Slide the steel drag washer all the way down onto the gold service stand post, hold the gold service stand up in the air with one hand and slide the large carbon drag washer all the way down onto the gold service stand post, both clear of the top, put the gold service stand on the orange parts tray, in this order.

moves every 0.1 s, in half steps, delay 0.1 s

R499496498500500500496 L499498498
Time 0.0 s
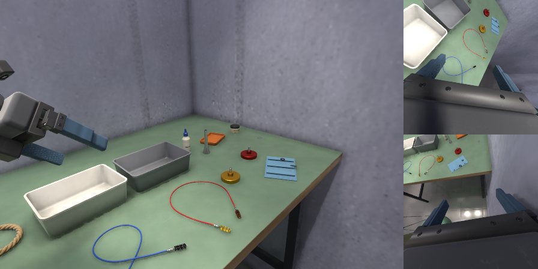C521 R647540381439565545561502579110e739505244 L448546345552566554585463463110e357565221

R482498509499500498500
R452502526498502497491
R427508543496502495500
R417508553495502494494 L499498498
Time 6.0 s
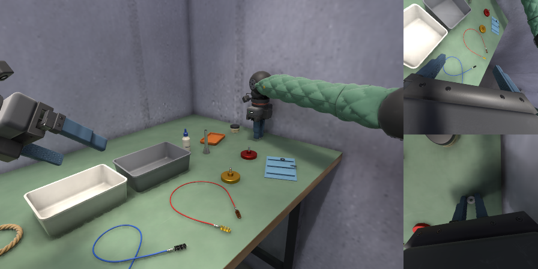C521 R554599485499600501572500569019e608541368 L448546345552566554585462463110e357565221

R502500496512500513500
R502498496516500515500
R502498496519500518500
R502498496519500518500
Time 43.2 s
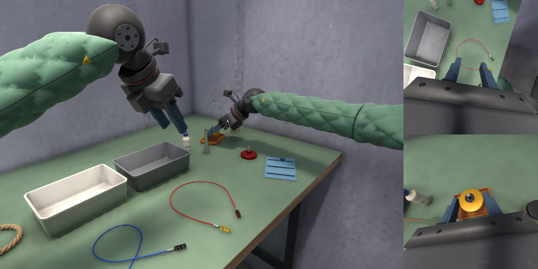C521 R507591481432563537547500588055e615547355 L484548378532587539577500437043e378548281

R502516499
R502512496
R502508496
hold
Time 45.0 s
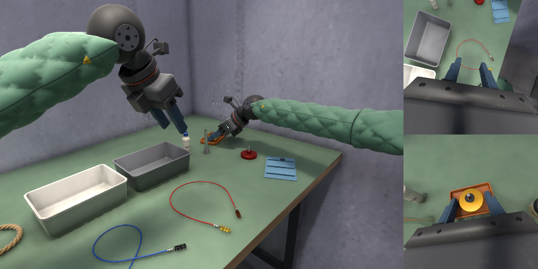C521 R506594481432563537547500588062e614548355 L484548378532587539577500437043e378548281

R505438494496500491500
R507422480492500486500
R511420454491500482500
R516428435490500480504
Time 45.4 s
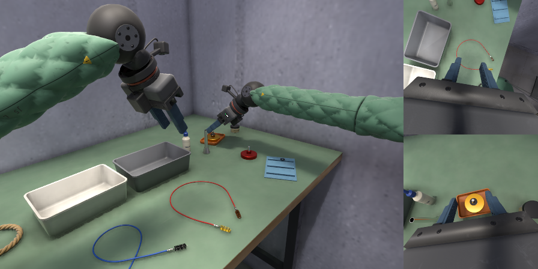C521 R508580477438571534548500588065e621540358 L484548378532587539577500436043e378547281

R516430425487500480500
R514442429490498483500
R509456443492498486500
R507472462493500490500
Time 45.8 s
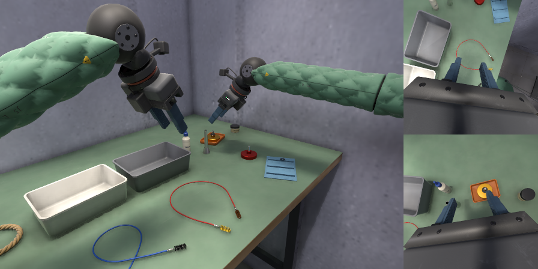C521 R511568463448580529548499588069e631532359 L484548377532587539577500437043e378548281

R504486482
hold
hold
hold
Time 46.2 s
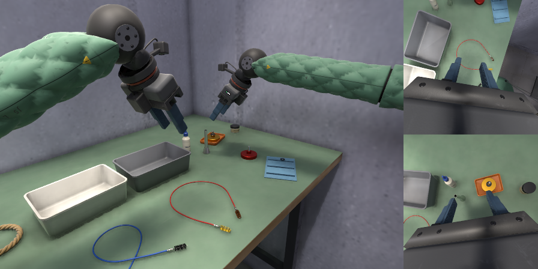C521 R511567461450582527548500588069e632531359 L484548378532587539577500437043e378548281

hold
hold
hold
hold
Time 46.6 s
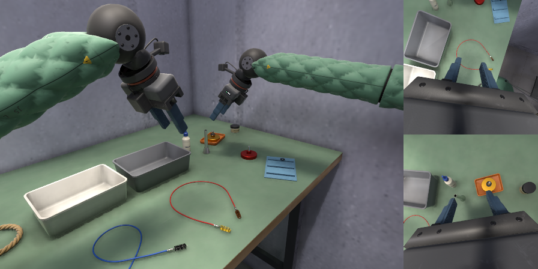C521 R511567461450582527548500588069e632531359 L484548378532587539577500436043e378547281

hold
hold
hold
hold
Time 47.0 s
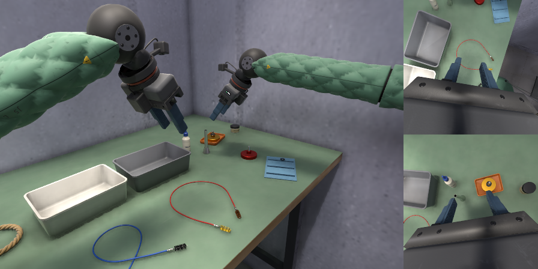C521 R511567461450582527548500588069e632531359 L484548378532587539577500437043e378548281

done
